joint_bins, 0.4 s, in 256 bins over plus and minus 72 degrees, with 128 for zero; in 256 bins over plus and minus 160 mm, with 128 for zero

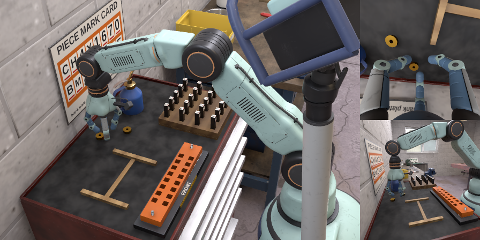R joints -1 34 70 0 68 -68, 586 9 57, 0 0 -100, 36 93 0, 41, tips 0 -29 147, 24 14 146, -24 14 146. Torso joints 266. Base. Camera -55 838 933, 32 -70 -64, -92 -40 -2

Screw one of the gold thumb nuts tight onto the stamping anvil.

130 139 111 128 133 125 76 128 128 128 128 128 128 128 128 128 128 128 128 128
